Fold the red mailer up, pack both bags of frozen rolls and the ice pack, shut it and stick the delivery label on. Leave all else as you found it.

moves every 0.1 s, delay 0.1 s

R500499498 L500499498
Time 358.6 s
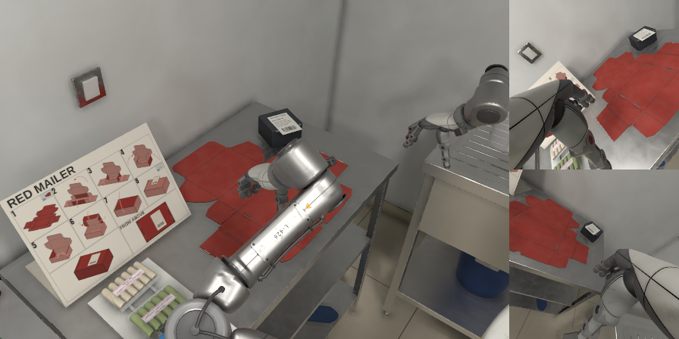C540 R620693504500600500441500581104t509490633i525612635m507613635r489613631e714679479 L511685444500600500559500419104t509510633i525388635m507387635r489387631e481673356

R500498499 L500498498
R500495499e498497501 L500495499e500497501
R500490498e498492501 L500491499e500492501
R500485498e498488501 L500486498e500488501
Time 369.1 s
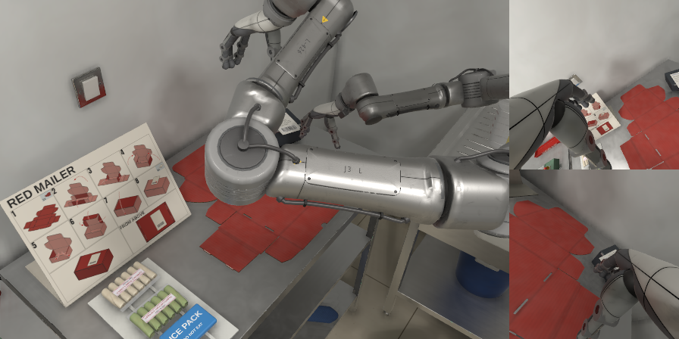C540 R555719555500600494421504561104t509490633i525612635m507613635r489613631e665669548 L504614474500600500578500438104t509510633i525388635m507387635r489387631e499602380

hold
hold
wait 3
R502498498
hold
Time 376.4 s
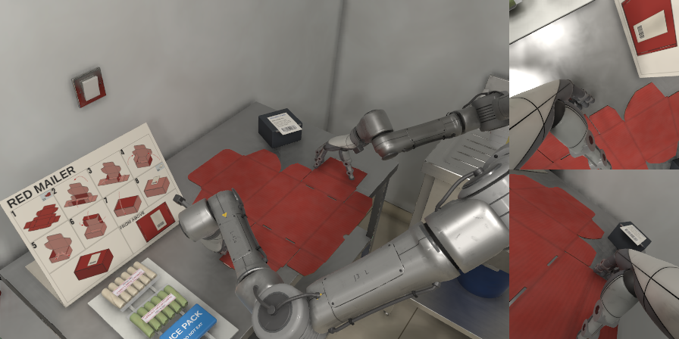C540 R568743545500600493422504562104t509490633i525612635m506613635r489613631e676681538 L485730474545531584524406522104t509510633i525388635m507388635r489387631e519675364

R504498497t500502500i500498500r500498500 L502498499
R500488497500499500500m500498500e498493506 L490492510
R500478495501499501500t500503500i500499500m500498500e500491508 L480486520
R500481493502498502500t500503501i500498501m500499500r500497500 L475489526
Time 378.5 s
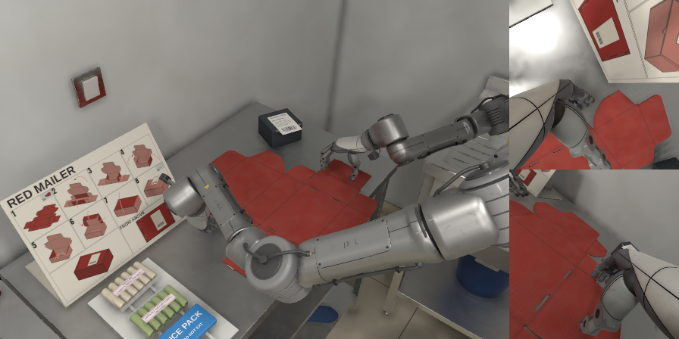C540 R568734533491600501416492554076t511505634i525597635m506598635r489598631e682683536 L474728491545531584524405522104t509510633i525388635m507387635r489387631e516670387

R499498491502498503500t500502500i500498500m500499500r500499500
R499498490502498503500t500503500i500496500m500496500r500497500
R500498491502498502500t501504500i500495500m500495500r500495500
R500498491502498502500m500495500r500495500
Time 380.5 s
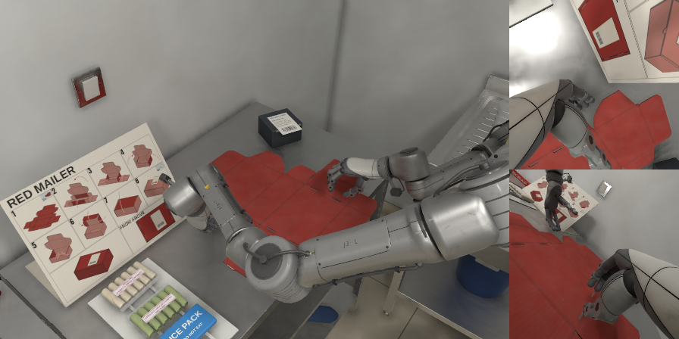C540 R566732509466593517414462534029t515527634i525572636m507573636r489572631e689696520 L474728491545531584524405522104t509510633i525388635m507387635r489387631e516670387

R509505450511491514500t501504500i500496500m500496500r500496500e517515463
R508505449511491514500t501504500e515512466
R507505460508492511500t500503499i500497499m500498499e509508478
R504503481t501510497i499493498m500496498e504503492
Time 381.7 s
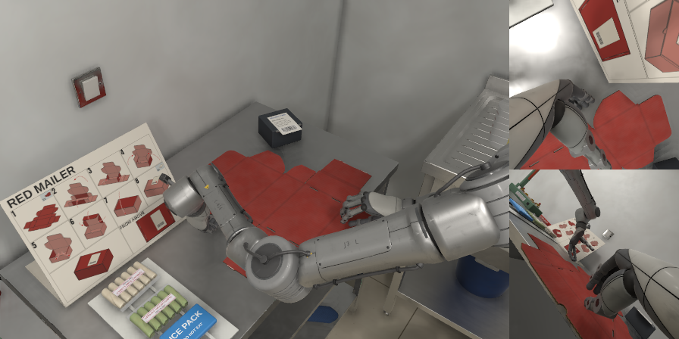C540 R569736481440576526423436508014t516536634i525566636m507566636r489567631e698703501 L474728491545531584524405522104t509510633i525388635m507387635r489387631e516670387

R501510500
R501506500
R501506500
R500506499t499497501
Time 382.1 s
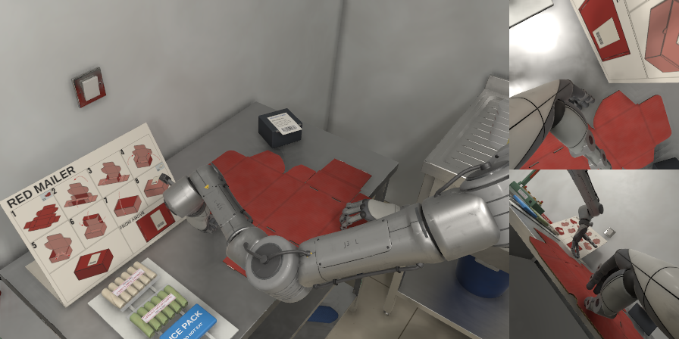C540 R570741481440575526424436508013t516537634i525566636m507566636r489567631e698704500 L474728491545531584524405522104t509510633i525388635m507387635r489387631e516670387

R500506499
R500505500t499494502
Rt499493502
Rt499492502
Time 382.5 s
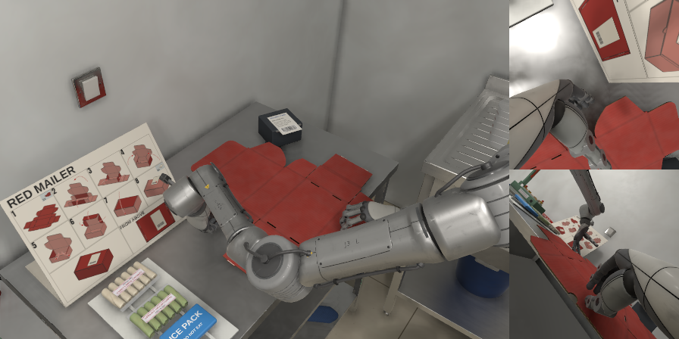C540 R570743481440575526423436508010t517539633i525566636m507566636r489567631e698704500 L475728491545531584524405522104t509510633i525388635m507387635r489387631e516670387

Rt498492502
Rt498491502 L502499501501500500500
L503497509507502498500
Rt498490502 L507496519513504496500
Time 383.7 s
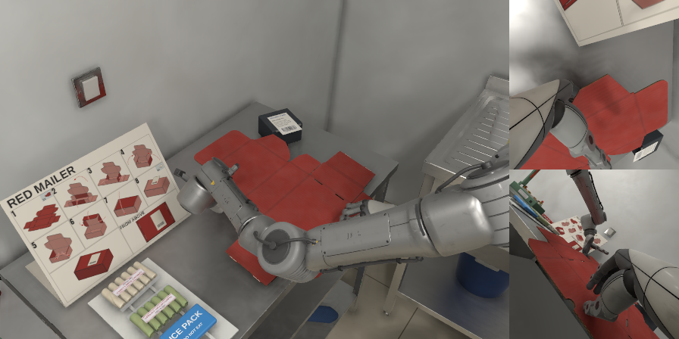C540 R570742481440576526423436508021t515529635i525566636m507566636r489567631e698704500 L486725510551506586515401498104t509510633i525388635m507387635r489387631e521673400

R493484506t501505500 L501498499
R485477512t501507499e487499510
R477482518t501506499e479499514
R472491523e474500515
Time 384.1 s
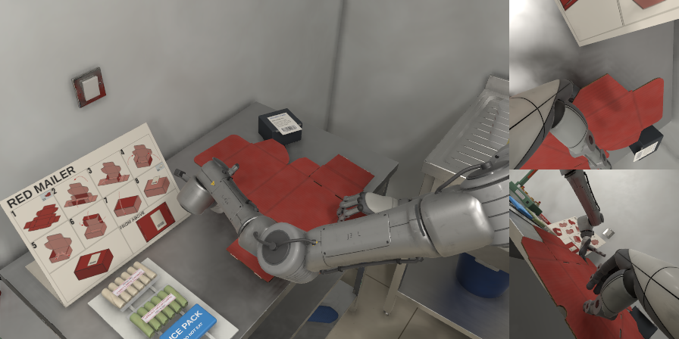C540 R566735483440576526423436508018t515531635i525566636m507566636r489567631e696703502 L486725510551506586515401498104t509510633i525388635m507387635r489387631e521673399

R470496525e472500514
R472499523t500501500e473499512
R478510518e478501506
R486521512e484503500
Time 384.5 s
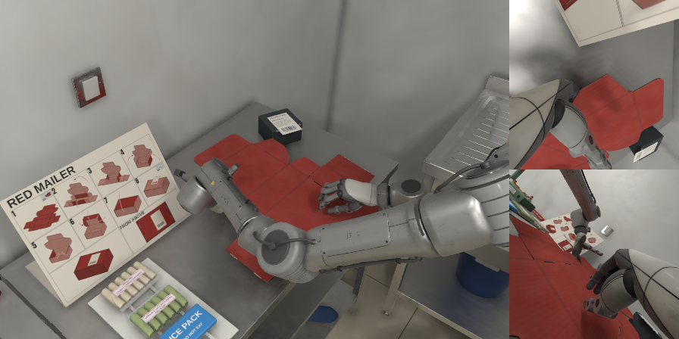C540 R554733494440576526423436508015t516534635i525566636m507566636r489567631e685703508 L486726510551506586515401498104t509510633i525388635m507387635r489387631e521673399

R494520505e491503497
R499512501e495501497
R501510500e497501498
R501510500t499496501e496501499
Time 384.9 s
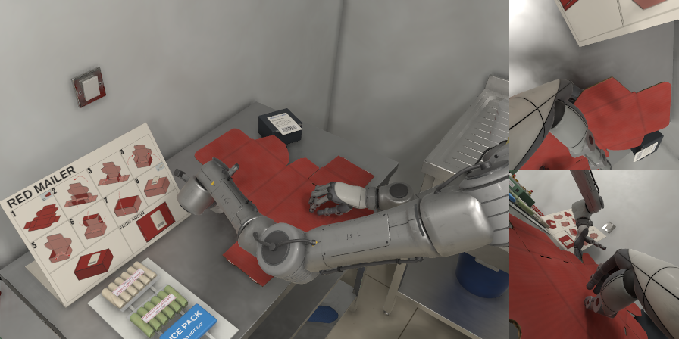C540 R550740497440575526424436508011t517539634i525566636m507566636r489567631e681704507 L486725510551506586515401498104t509510633i525387635m507387635r489387631e521673399

R500508499t499492502
Rt498489503
Rt498487503 Li500501500
Rt497485504
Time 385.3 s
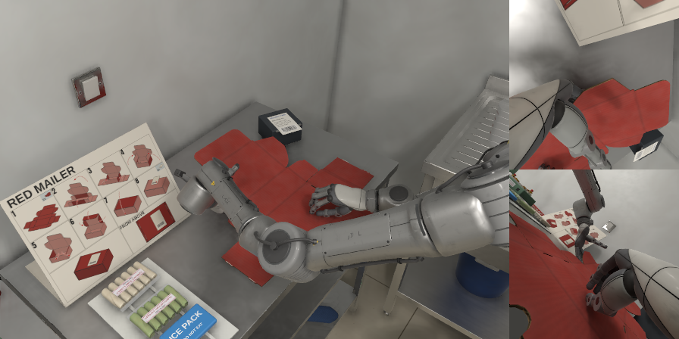C540 R550742497440575526424436508006t518543632i525566636m507566636r489567631e681704507 L486725510551506586515401498104t509510633i525387635m507387635r489386631e521673400

Rt497483504 L502499500500500502500
Rt497482504 L506499502504502507500i500501501
Rt496480504 L510498504508504512500
Rt496479504 L512492501509503515500r500502501
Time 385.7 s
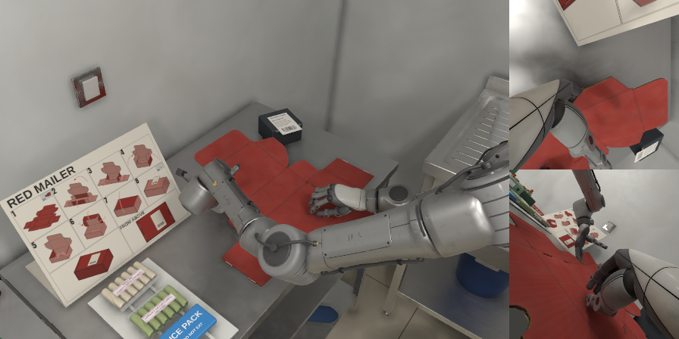C540 R550742497440575526424436508007t517542632i525566636m507566636r489567631e681704507 L487726510552507585520402496104t509510633i525387634m507387635r489386631e522675398

Rt496478504 L514487496510502516500
Rt496477504 L515484492510502516500
Rt496476504 L515484491510502516500m500501500
Rt496475503 L516485491509502517500i499503501
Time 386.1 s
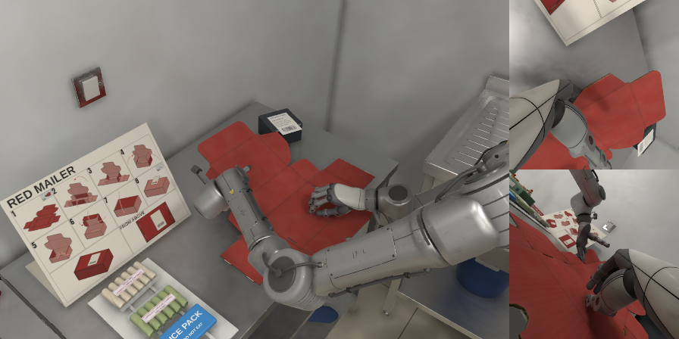C540 R549742497439575526424436508009t517541633i525566636m507566636r489567631e681704507 L492722509554508584541411482104t509510633i525387634m507387635r489387632e525681387

Rt495474503 L517486491508503517500
Rt495473503 L517486491507503517500r500501500
Rt495472503 L517487490507503517500
Rt495472503 L518489490507503518500r500500499
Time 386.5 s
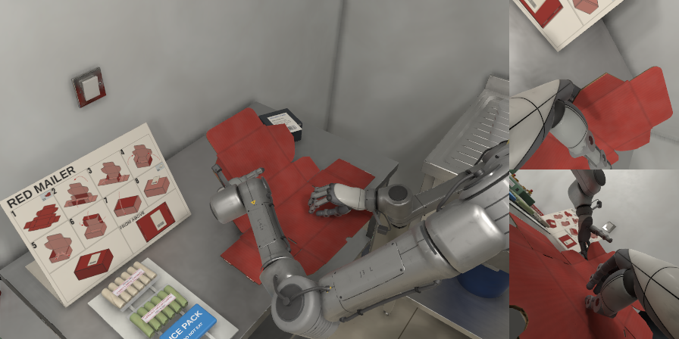C540 R549742497439575526424436508010t517540633i525566636m507566636r489567631e681704507 L497717505554511583559424472104t509510633i524387635m507387635r489387632e528686376

Rt495471503 L518491489506504518500i501503500
Rt495471503 L519492489506504518500r500499500
Rt495470503 L518493488506505517500
Rt495469503 L518494487505505517500i501503501
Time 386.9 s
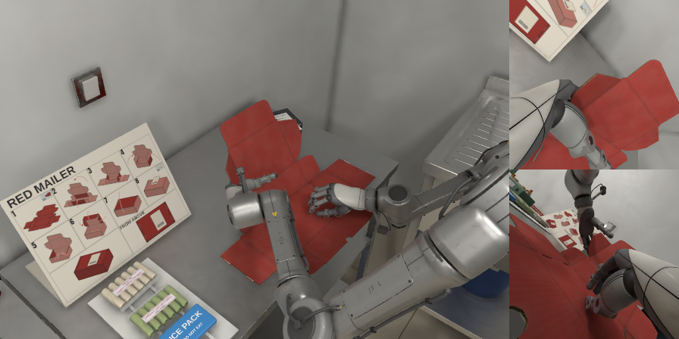C540 R549741497439575526424436508011t517538633i525566636m507566636r489567631e681704507 L505713500554520582576448462104t509510633i524388634m507387635r489387631e534691367

L519495487505505518500i500506502
Rt495469503 L520497486505506518500i500508502
Rt495468503 L520497484504506517500i500508502e505500480
L521498483502507517500i500507502
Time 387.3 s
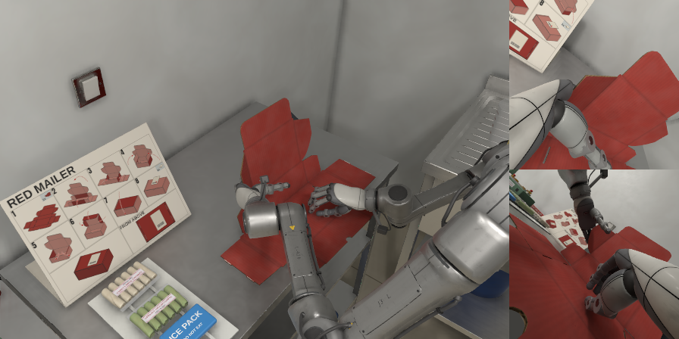C540 R549741497439575526424436508012t517538633i525566636m507566636r489567631e681704507 L512711494554528579584472453104t509510633i525392635m507387635r489386631e539693359

L523499482502507517500i500507502
Rt495468502 L527502479502507517500i500508502
L530504477501507515500
L532507476500506513500i500509502
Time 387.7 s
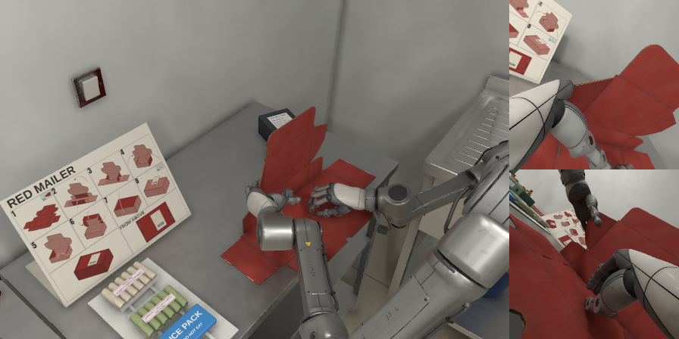C540 R549741497439575526424436508013t516537634i525566636m507566636r489567631e681704507 L519712486553538576584492446103t509510633i525395637m507387635r489386631e543694349

L531511476499506511500
L528516477499505510500i499503500
L524518479499504508500i499499500
L516512487r500501500
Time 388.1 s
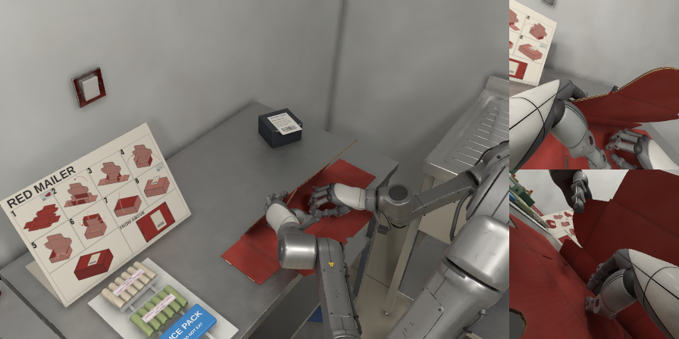C540 R549741497439575526424435508013t516537633i525566636m507566636r489567631e681704507 L533717475550549571578509439100t509510633i524402638m507387635r489386631e550694338

L504502497500501501500i501491498
L491488509500499497500i501489497r500503501
L480477518499497494500i501490497r500503501
L472476523497496493500r500503501
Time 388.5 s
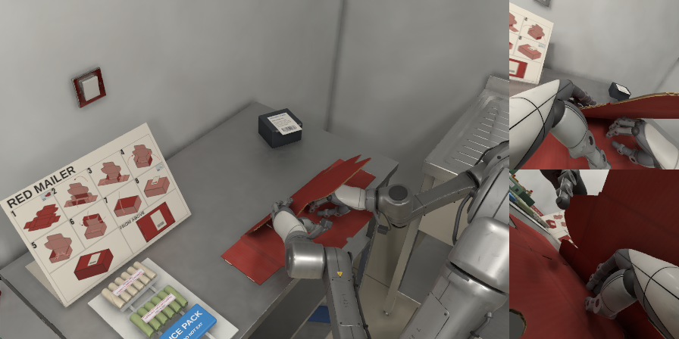C540 R549741497439575526424435508013t516537633i525566636m507566636r489567631e681704507 L535718473550550571577511438104t509510633i525393636m507387635r489385631e552694336

L467481522495496493500r500501500
L462488511492495496500r500499500e468483516
L459493499490495500500
L460496487490496503500
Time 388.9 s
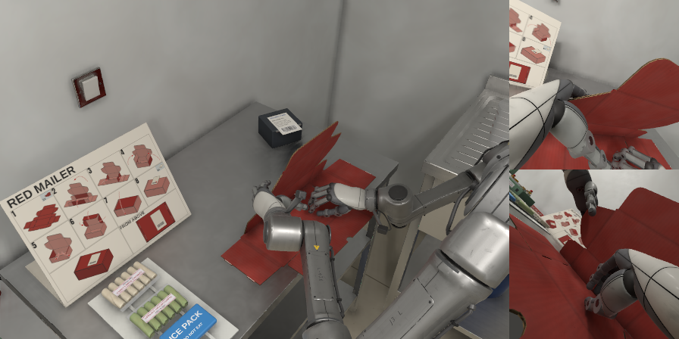C540 R549741497439575526424436508013t516537633i525566636m507566636r489567631e681704507 L521710481550551570582499442104t509510633i525388635m507387635r489387632e540690345

Rt495468502 L462497480490497504500
L463499476490498504500
L467499476491498504500
L481499484494499503500
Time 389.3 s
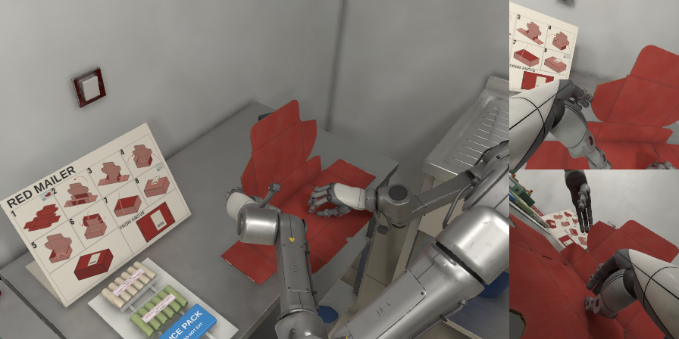C540 R549741497439575526424436508013t516537633i525566636m507566636r489567631e681704507 L504710473545563564584494446104t509510633i525388635m507387635r489386632e529678342

L494499495
L500500500499500501500
hold
hold
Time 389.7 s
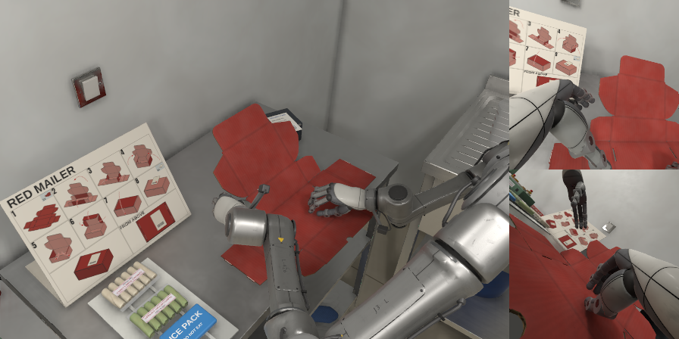C540 R549741497439575526424436508013t516537633i525566636m507566636r489567631e681704507 L498710468543567561585494448104t509510633i525388635m507387635r489386632e526674340

hold
hold
L501500501
hold
L501500501
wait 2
R502492503498503497500 L502500497497505501500t500498501i500502501m500502500r500503500
R502480507496505495500t494467503i500501500m500501500e499498505 L504500493495510503500t501496501i500505501r500502500
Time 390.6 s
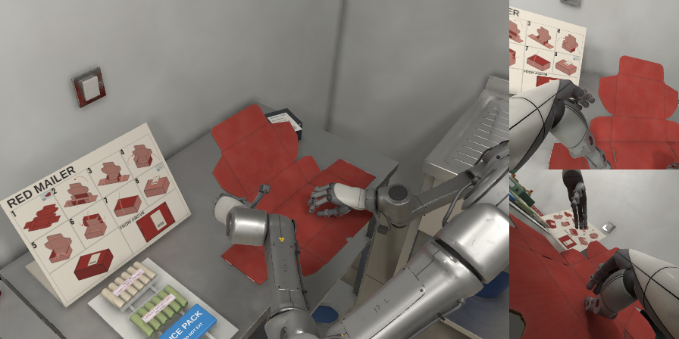C540 R549741497439575526424436508013t516537633i525566636m507566636r489567631e681704507 L498710469542567561585494448104t509510633i525388635m507387635r489386632e526674340

R501482509494505491500t496475501 L504499491494512504500i500504501m500501500r500505500
R499490509491505488500t499490500i500501500m500501500r500501500 L505499490494512504500t500492502i500505501m500502500r500506500
R498495508490505486500t503518500 L508499491494511504500t500502500i500501500r500499500
R498498508490504486500t500506500i500499499m500500499r500501500 L510500492494510505500t500501499i500503499m500505500r500501500
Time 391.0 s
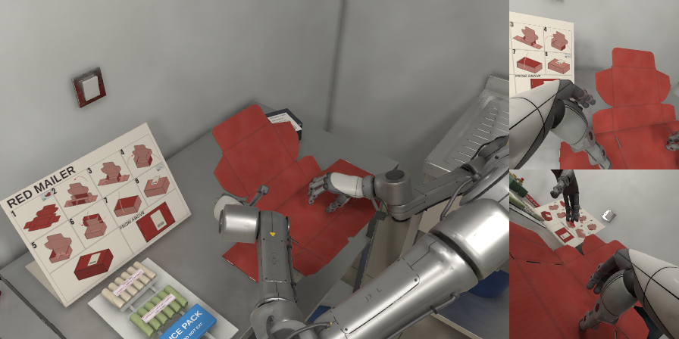C540 R549735501451584522418447519046t511505636i525567636m507567636r489567631e678702512 L500711465547574548576493435098t509505635i525393636m506389635r489392632e519663339

R498499508490504486500t498501500i499492497m500496498 L513501493495509507500t500500499i500502499m500505500r500504500
R498499509490505486500t497480497i500502500m500502500r500501500 L517501494496508509500t501496500i500504500m500505501
R498498509490505486500t498487497e476487519 L522502496496506511500t501496500i500504500m500505500r500504500
R498498509490505487500t499495497i501506501r500502500e476486518 L525502497497504512500t501496500i500505500m500505500r500504500
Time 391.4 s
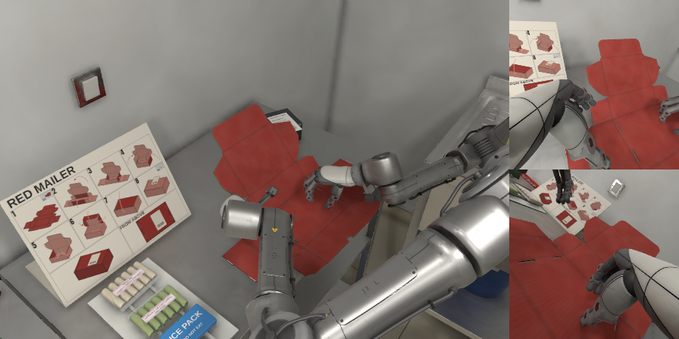C540 R548736504471595511410469531040t511508636i524563634m507566634r489568631e669698519 L505712461545582536567495426091t510503634i525397635m506395635r489396632e517658337

R498498509490505487500t501505499 L529503498498504513500t501497500i500504500m500505500r500504500
R497499509490505486500t501509500i500502500m500501500 L531503499499503514500t501496500i500504500m500505500r500504500
R497499509490504486500t502510500 L532504500500503514500t501496500i500504500m500505500r500504500
R497499510490504486500t502511500m500501500r500501500 L531505500500503514500t501496500i500505500m500505500r500504500
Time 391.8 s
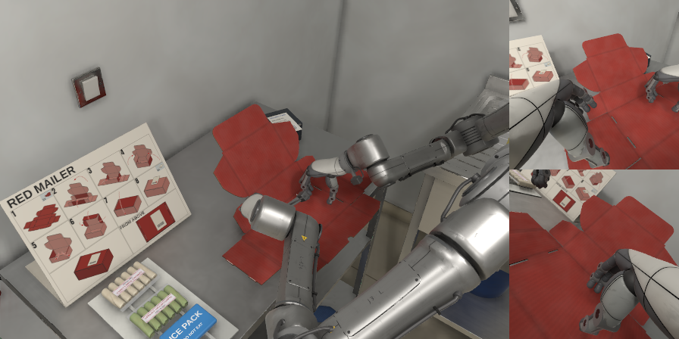C540 R548736507491600498409493541047t511506634i525569635m507569635r489570631e660692526 L515714460530591530563505423080t511498634i525403635m506402635r489400632e522666336

R497499510490505486500t502511500m500501500 L532506500500502515500t501496500i500504500m500505500r500504500e521528501
R497500509490505487500t502511500i500501500m500502500 L534507500502501516500t501496500i500504500m500505500r500504500e527532501
R497500509490504487500t502510500m500501500 L536510500504500517500t501496500i500504500m500504500r500504500
R498499509490504487500t501506500 L537512501506499517500t501496500i500504500m500504500r500504500
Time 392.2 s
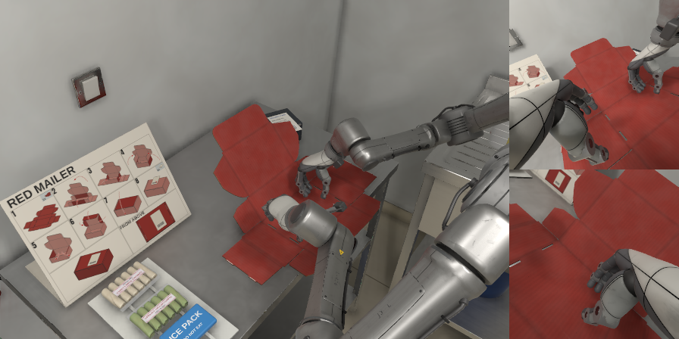C540 R547736511511598482413518546034t514520634i525570635m507571635r489571631e650687530 L528717460509595531558520421069t511493634i525408635m506408635r489406632e532679336

R499499506494503492500t501505500 L536515502507498517500t501496500i500503500m500503500r500504500
Rt501505500 L535516502508497516500t501496500i500504500m500504500r500505500
Rt500506499i499496499m500498499 L535517502510497516500t501496500r500505500e566531496
R502499499t500500501i500500501m499500500 L535517503510497516500t501496500i500504500m500504500r500505500e569525497
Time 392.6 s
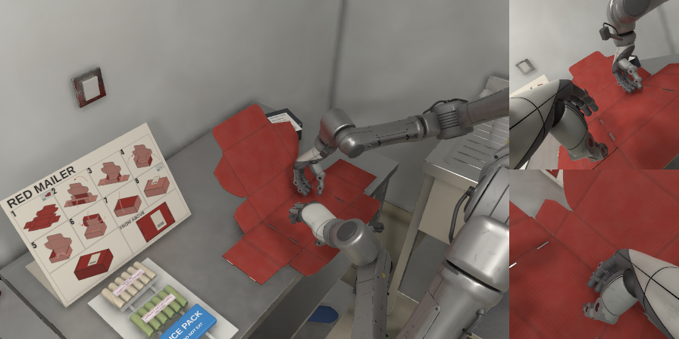C540 R546736513522594472418533547028t515527634i525571635m507571635r489571631e644684531 L540721461488591539554539425060t512489634i525412635m506412635r489410632e556696335

Rt500501500i500500501 L535518503510497516500t501496500e569520499
Rt500500501i500502500 L534519503510497516500t501496500i500503500m500503500r500504500e563514501
Rm500501500 L534521503509497516500t501496500i500503500m500502500e545509503
L532520503508498514500t500495500i500503500m500502500e521505505
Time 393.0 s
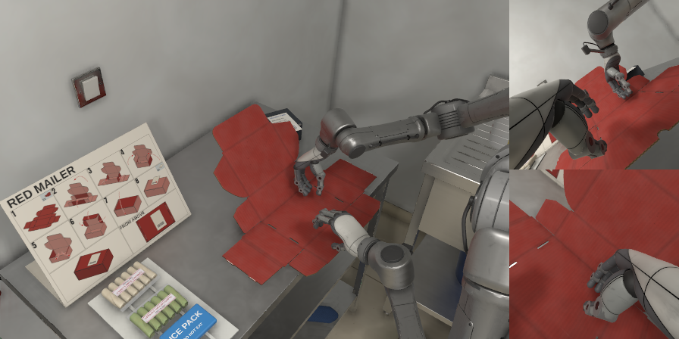C540 R546736513521594473418532547024t515530634i525570636m506571635r489571631e644684531 L555728463461577551544564437050t513483634i525417635m506417635r489416632e585705334

L521513502506500509500t501487498i500507499m500504499e504502504
Lt500499500i500499500m500501500
L501502499i500498500m500499500
hold
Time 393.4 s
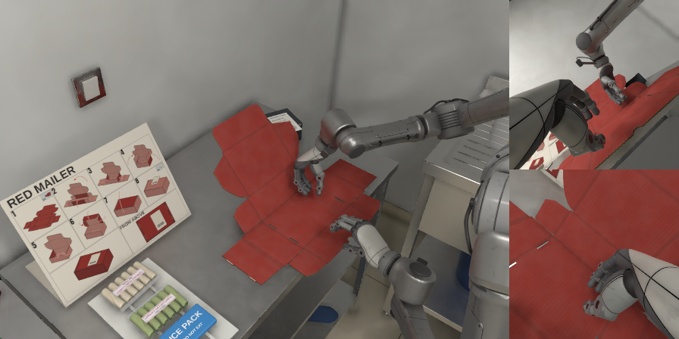C540 R546736513521594473418532547025t515530635i524571635m506572635r489571631e644684531 L563733464450566556535575443037t515474633i525422635m506420635r489418632e591706335

hold
hold
hold
L500500499
hold
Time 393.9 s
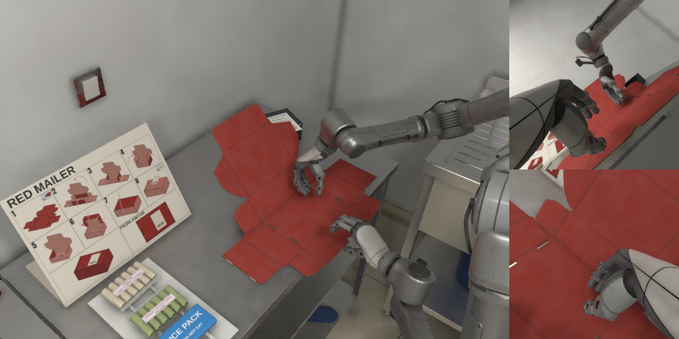C540 R546736513521594473418532547025t515530635i524571635m506572635r489571631e644684531 L563733464451566556535574443044t514479634i525419635m506419635r489418632e591706335

hold
hold
R504507500500501500500 L503516502500501500500
R507515500500502500500 L504531506
R505515500 L496528513500501500500
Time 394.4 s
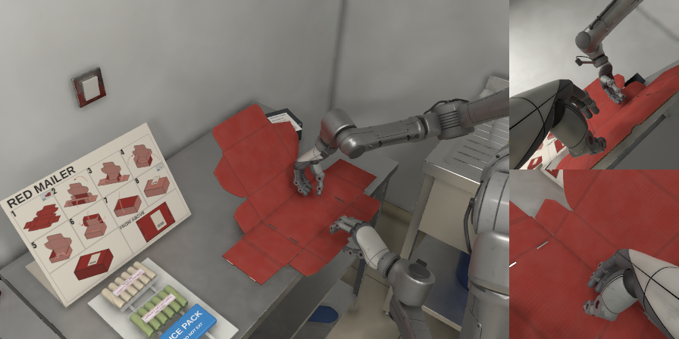C540 R547737513521594473418532548025t515530635i524571635m506572635r489571631e645685531 L564736464451566556535574443044t514479634i525419635m506419635r489418632e590706336

R502510500 L487517518
R501509500 L489508513
R501509500 L496501504t500502500i500498500m500498500r500498500
R503508499m501502502r500502501 L499488501499501499500
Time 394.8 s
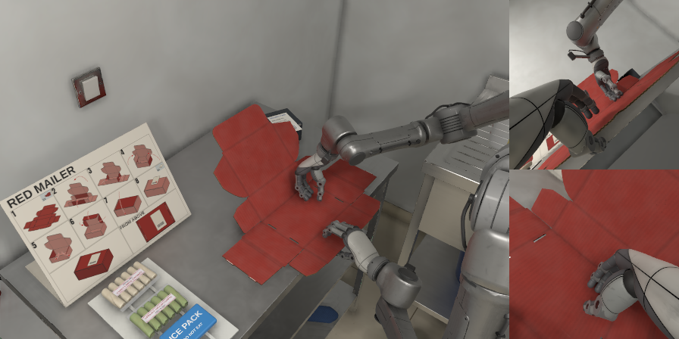C540 R548742513521594472419532549024t515530635i524570635m506570634r489571631e646686529 L560745470451566557534575443044t514479634i525419635m506419635r489418632e585708343

Rm501504503r500504501 L498477502497500498500
Ri501504502m501505503r499505501 L496472505496500496500t499503500i500497500m500497500r500497500
Rm501506503 L495472507497500496500t500501500i500498500m500498500r500498500
Ri501506502m501507503r499506502 L492473509497500496500t500502500i500496500m500496500r500496500
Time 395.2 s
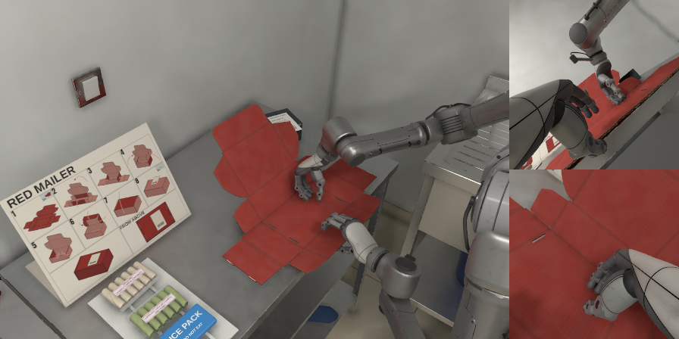C540 R547742513520594473418531549021t515530635i525568634m506567633r489569630e646687529 L559737471454570555537571440052t513485634i525417635m506416635r489416632e589709342

Rm500508504 L488475511496500496500t500499500m500498500
Ri501507502m500509504r500506502 L486478514496500496500t500501500i500495500m500496500r500495500
Ri501507502m500509504 L484481516496499496500t500497500
Ri501508502m500510504r500506502 L481484518495499495500t500498500i500495500m500495500r500495500
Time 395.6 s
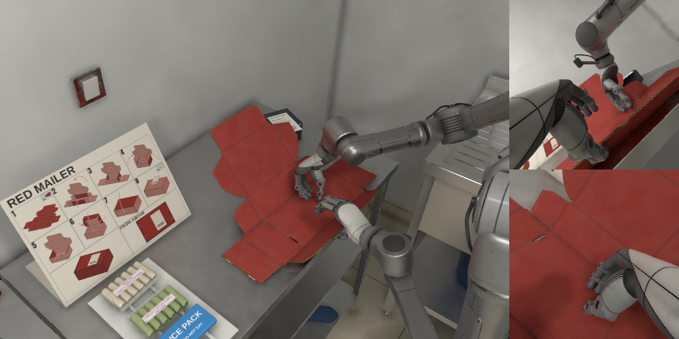C540 R547742513519594473418531549022t515530635i525569635m507568634r488570631e646687529 L555728476459576551541565436065t511493634i525412635m506412635r489411632e593710347

L480488519494500494500t501496500i500496500m500496500
Rm500510504r500506502 L480492520494500494500t501496500i500495500m500495500r500496500e465500526
Ri501508502m500511504 L480496521494500494500r500497500
L479500521494500494500t501496500i500496500m500496500r500496500
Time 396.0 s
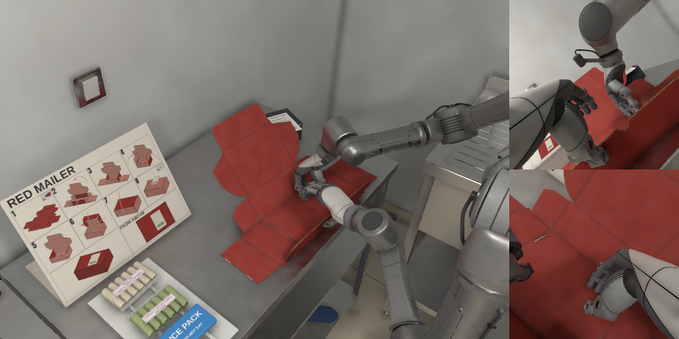C540 R547742513520594473418531549023t515530635i525570635m507569635r488571631e646687529 L546723483466583545546556432075t511497633i525406635m506407635r489406632e581711358

Ri501508502m500511504 L478504521495500494500t501495500i500498500
Rm500512504r500506502 L479509520495500495500t500498501i500496500m500495500r500496500
Ri501508502 L482511518496500496500
Rm500512504 L488508510m500498500
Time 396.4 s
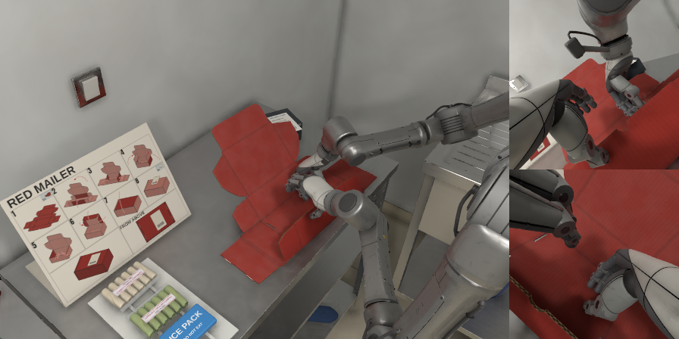C540 R547742513520594473418531549023t515530635i525570636m507569635r488571631e646687529 L538725492473589538551546427080t511498633i525402635m506402635r489402632e570710369

Ri501509501m500513504r501506501 L496503502499499499500t500497501i500498500m500499500r500498500
L506497495497499497500t500498500i500498500m500498500r500497500e495498499
L513494489495500494500i500498500e493498497
Rm500513504 L516497486493500492500m500498500
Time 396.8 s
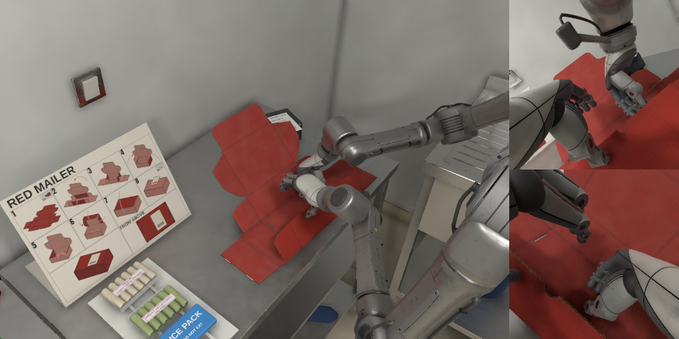C540 R547742513520594473418531549024t515530635i525571635m506570635r489572631e646687529 L536727493477591534553541426083t511499634i525399635m506399635r489398632e567709372

L517502485492500491500t500500501i500499500
Rm500514505 L511503490495500494500
Rr500505502 Lt500501500
L501500500
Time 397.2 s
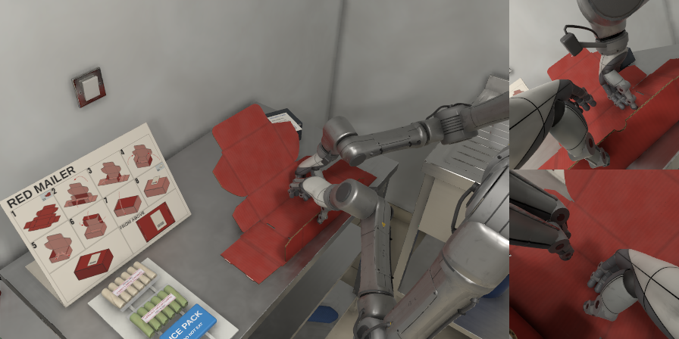C540 R547742513520594473418531549024t515530635i525571635m506570634r489572631e646687529 L543727488487596526557528423086t510500634i525398635m506397635r489397632e566709371

hold
Rm500515505 Lt500499500
Ri501509502
Rr499505502 L499500500t500498500
L498500501
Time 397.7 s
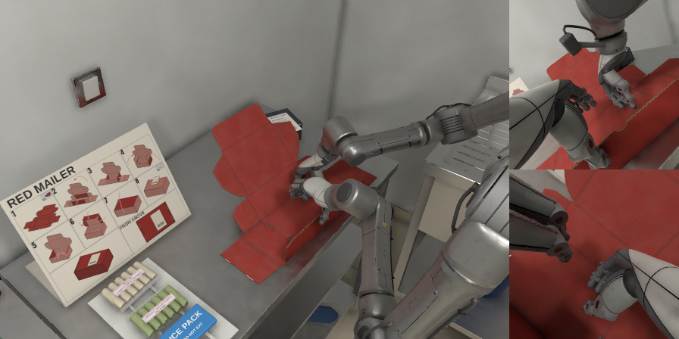C540 R547742513520594474418531549024t515530635i525571635m506570635r489572631e646687529 L543727488487596525557528423088t510502634i525398635m506397635r489397632e566709371

Rm500516505 Lt500497500
Rm501516505
Ri502508502
Rr500504502
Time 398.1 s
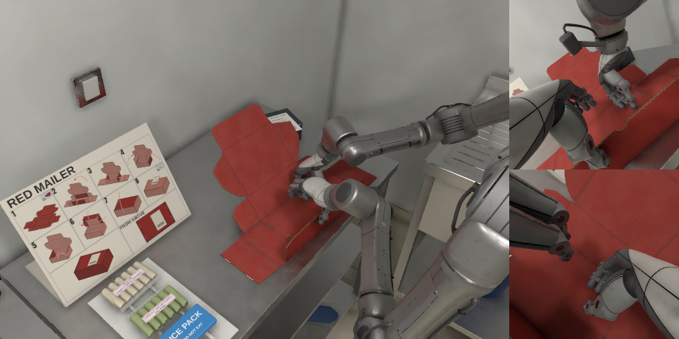C540 R547741513520594474418531549024t515530635i525571635m506570635r489572631e646687529 L543727488487596525557528423088t510501633i525398635m506397635r489397632e566709371

L500503498497501498500
L499510494493502493500
Rm501516505r499504501 L498516491491502490500t500497501
L498517490490502489500t500498501
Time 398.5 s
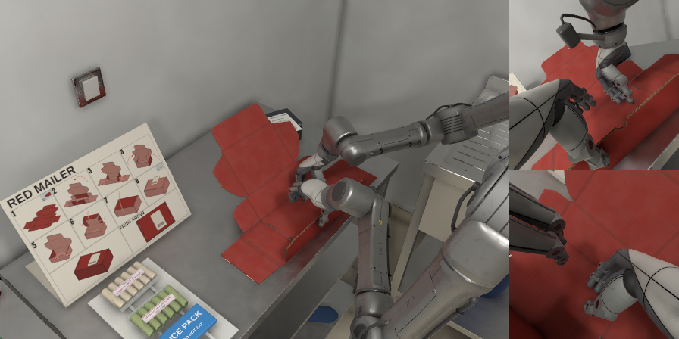C540 R547741513520594474418531549024t515530635i525571636m507570635r489572632e646687529 L543730486494598520557519420087t510500634i525398635m506397635r489397632e564708371

Rm500517505r499504501 L498517490490503489500
L498517490490503489500
Rr500503501 L499516493492502492500
L499514498t500501500e494497501
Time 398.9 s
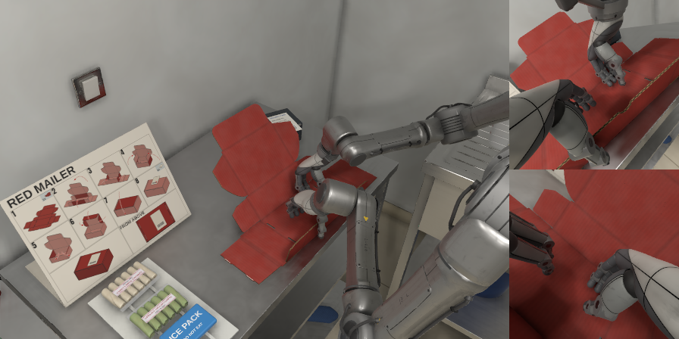C540 R547741513520594473418531549024t515530635i525571636m506570635r488572632e646687529 L543737481510599505556499417085t510499634i525398635m506397635r489397632e559706371

Ri501509501m501518505 L498514500499500499500
L498514501
R503499500t500499499m500519505r500504501e501497504 L499511501t500500499
R505479500499502500500i501509501e503493509 L500507500
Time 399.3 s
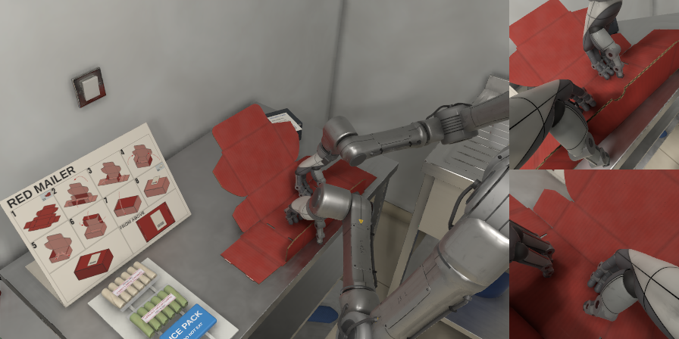C540 R548741513520594473419531549026t515530635i525573636m507571635r489573632e646687529 L542742481512599504555497417086t510500634i525398635m506399635r489397632e558706372

R507466502500503503500t500498500i500504500m500518504r500501499
R512465502502502506500t500497500i499497499m500499499 Lt500501500m500497502
R516472502503501507500t499496500i499497499m500490496r500501499 Lm500495502
R517477503503502508500t499496500m500489496r500502500
